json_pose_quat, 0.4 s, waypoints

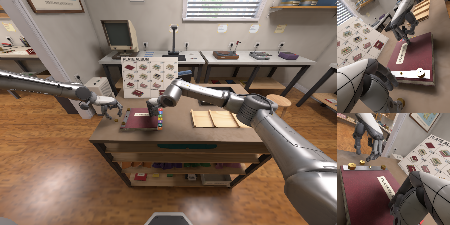R 635 108 43, 0 19 -98, 76 63 12, 0, tips 22 48 87, 18 54 135, 7 47 80, -11 44 72. L 623 323 53, 0 -1 -100, -66 75 0, 32, tips 15 -27 134, 26 -75 135, 6 -75 135, -11 -44 71. Base. Head 0 42. Camera 138 1 516, 74 0 -67, 0 -100 0
{"right": {"position": [0.635, 0.108, 0.043], "rotation": [0.038, -0.419, -0.903, -0.085], "gripper": 0.000, "thumb": [0.022, 0.048, 0.087], "index": [0.018, 0.054, 0.135], "middle": [0.007, 0.047, 0.080], "ring": [-0.011, 0.044, 0.072]}, "left": {"position": [0.623, 0.323, 0.053], "rotation": [0.002, 0.355, -0.935, 0.003], "gripper": 0.032, "thumb": [0.015, -0.027, 0.134], "index": [0.026, -0.075, 0.135], "middle": [0.006, -0.075, 0.135], "ring": [-0.011, -0.044, 0.071]}, "base": [0.000, 0.000, 0.000], "head": [0.001, 0.732]}

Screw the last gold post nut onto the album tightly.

{"right": {"position": [0.634, 0.108, 0.035], "rotation": [0.040, -0.420, -0.903, -0.081], "index": [0.016, 0.062, 0.136], "middle": [0.006, 0.047, 0.080], "ring": [-0.011, 0.043, 0.072]}, "left": {"position": [0.626, 0.326, 0.047], "rotation": [0.003, 0.412, -0.911, 0.001], "middle": [0.006, -0.074, 0.135], "ring": [-0.011, -0.044, 0.070]}, "head": [0.003, 0.733]}
